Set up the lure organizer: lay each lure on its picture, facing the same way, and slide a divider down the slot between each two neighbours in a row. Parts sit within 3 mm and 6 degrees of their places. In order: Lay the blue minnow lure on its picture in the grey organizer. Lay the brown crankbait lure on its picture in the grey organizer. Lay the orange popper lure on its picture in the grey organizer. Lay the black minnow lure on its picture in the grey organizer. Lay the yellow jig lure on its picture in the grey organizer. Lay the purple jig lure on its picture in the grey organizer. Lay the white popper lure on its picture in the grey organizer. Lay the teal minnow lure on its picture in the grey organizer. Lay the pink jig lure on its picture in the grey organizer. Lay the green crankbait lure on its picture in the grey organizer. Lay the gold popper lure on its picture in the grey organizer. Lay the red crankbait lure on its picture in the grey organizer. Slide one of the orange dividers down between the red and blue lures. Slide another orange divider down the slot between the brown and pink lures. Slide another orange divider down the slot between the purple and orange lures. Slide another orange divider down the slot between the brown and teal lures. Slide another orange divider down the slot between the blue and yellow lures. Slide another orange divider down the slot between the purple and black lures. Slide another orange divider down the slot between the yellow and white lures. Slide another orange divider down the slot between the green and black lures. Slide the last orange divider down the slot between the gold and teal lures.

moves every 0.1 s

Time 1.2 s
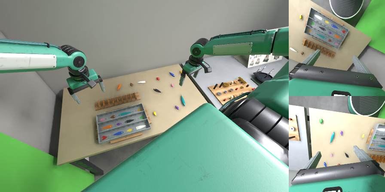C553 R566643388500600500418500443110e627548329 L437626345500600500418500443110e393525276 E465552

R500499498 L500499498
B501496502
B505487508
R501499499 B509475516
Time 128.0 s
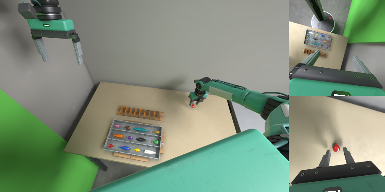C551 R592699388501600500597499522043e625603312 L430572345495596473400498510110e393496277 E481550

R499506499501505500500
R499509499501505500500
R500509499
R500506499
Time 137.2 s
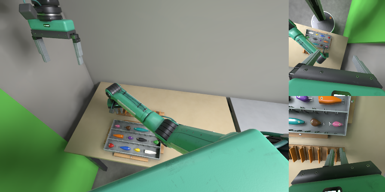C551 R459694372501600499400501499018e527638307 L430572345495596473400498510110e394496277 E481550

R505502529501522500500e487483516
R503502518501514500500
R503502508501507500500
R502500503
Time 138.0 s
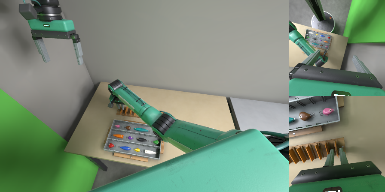C551 R460696379501600499401501517018e523633311 L430572345495596473400498510110e394496277 E481550

R501501499
R502504499
R501507499
R501507499
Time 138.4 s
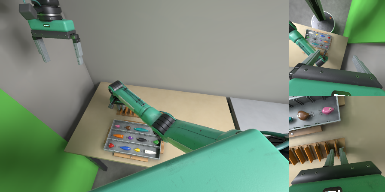C551 R460698379501600499401501517018e523633311 L430572345495596473400498510110e394496277 E481550

R501505499
R501503499
hold
hold
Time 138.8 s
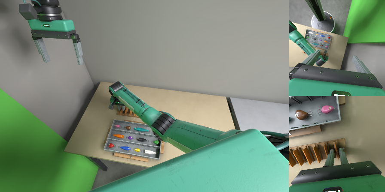C551 R460700379501600499401501517018e523633311 L430572345495596473400498510110e394496277 E481550

R501499499500500500482
R501499499
hold
hold
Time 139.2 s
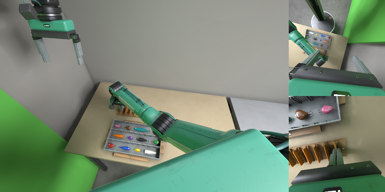C551 R460700379501600499401501517001e523633311 L430572345495596473400498510110e394496277 E481550

R501498499
R501493499
R501486499
R501480498
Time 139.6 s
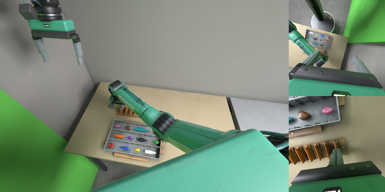C551 R460696379501600499401501517001e523633311 L430572345495596473400498510110e394496277 E481550

R501477496
R501481489
R501488480
R501495467
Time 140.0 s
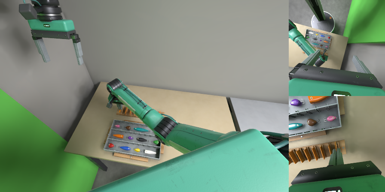C551 R460689373501600500401501517001e526636308 L430572345495596473400498510110e394496277 E481550

R501498457
R500500448
R500499443
R500499443
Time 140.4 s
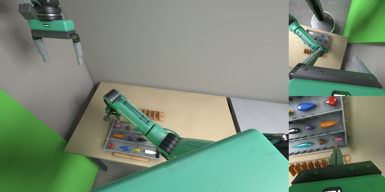C551 R460689351501600500401501517001e530646294 L430572345495596473400498510110e394496277 E481550

R500500442e510517467
R500500444
R501500445
R500501449
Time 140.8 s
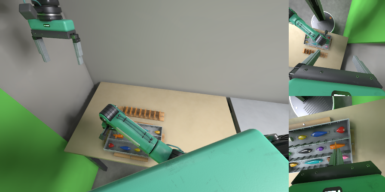C551 R459689327501600500401501517001e535653279 L430572345495596473400498510110e394496277 E481550

R500504455
R501505469
R501506480
R501504490
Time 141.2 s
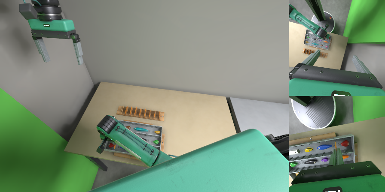C551 R459692315501600500401501517001e537655269 L430572345495596473400498510110e394496278 E481550

R501502496
hold
hold
hold
